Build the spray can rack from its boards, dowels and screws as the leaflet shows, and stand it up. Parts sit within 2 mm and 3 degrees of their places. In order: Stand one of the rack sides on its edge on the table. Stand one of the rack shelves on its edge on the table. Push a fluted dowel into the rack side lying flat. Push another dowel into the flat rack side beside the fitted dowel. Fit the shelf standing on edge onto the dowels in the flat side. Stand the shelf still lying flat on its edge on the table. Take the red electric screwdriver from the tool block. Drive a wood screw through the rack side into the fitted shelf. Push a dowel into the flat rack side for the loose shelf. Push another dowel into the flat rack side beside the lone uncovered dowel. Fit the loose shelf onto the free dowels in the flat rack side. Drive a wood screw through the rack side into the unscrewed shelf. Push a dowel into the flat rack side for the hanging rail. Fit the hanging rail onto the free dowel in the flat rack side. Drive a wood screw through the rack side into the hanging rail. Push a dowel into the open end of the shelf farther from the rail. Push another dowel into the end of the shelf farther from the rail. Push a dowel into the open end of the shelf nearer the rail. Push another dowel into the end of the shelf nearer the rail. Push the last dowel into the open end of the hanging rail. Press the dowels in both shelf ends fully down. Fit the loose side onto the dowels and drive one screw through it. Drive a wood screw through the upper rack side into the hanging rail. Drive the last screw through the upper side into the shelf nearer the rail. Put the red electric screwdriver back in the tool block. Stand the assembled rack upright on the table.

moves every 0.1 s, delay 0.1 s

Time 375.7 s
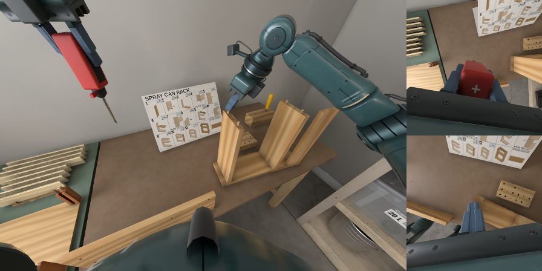C542 R516558347468592524559499581000e591543301 L431521333500597526600500501042e383498269 E500542

R501526500
hold
R500524500496499497500
hold
R499523501
R499517501
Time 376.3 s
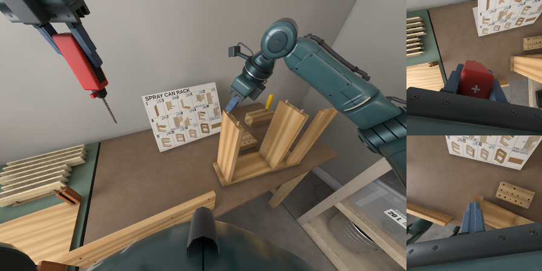C542 R517559347468591525559499581000e592544301 L431521333500597526600500501042e383498269 E500542

R499508501
R499496500
R500484496
R504483482
R509491467
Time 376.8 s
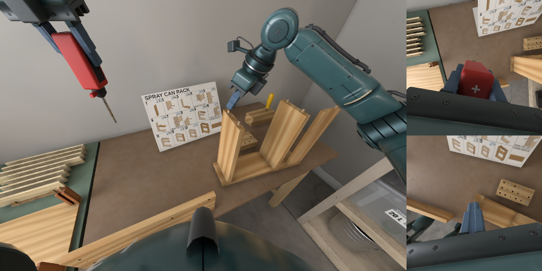C542 R517555345470593522559500581000e591541301 L431521332500597526600500501042e383498268 E500542

R511499465
R509501471
R506501481
R504501488
R502500494
